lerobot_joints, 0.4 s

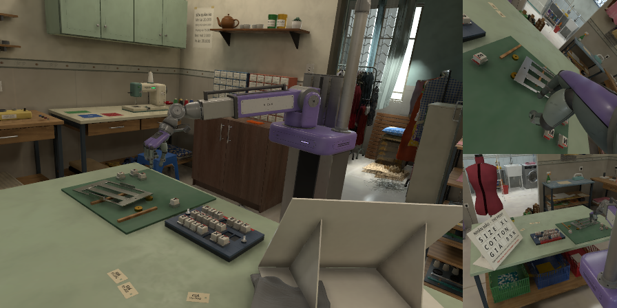R joints 24 82 119 23 -52 -39, 703 -211 106, 0 1 -100, 99 11 0, 13, tips 15 25 122, 15 70 123, 6 36 87, -8 32 78, -18 32 70. Torso joints 668. Base. Camera 1357 857 518, -68 -68 -27, -72 69 8
{"j1.pos": 23.8, "j2.pos": 82.3, "j3.pos": 119.2, "j4.pos": 22.8, "j5.pos": -51.5, "j6.pos": -39.2, "grip.pos": 14, "thumb_x.pos": 15.1, "thumb_y.pos": 24.7, "thumb_z.pos": 121.7, "index_x.pos": 15.4, "index_y.pos": 70.0, "index_z.pos": 122.9, "middle_x.pos": 6.1, "middle_y.pos": 36.1, "middle_z.pos": 86.6, "ring_x.pos": -8.3, "ring_y.pos": 31.5, "ring_z.pos": 78.4, "little_x.pos": -17.9, "little_y.pos": 32.1, "little_z.pos": 70.2, "t1.pos": 667.8, "forward.pos": 0.0, "left.pos": 0.0, "turn_left.pos": 0.0}

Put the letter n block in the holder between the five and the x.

{"j1.pos": 33.2, "j2.pos": 82.9, "j3.pos": 180.1, "j4.pos": 27.2, "j5.pos": -55.8, "j6.pos": -49.2, "grip.pos": 14, "thumb_x.pos": 15.2, "thumb_y.pos": 25.0, "thumb_z.pos": 121.8, "index_x.pos": 15.3, "index_y.pos": 69.4, "index_z.pos": 122.9, "middle_x.pos": 6.1, "middle_y.pos": 36.2, "middle_z.pos": 87.2, "ring_x.pos": -9.1, "ring_y.pos": 30.7, "ring_z.pos": 77.6, "little_x.pos": -17.7, "little_y.pos": 32.3, "little_z.pos": 70.7, "t1.pos": 667.8, "forward.pos": -0.2, "left.pos": 0.0, "turn_left.pos": 0.0}
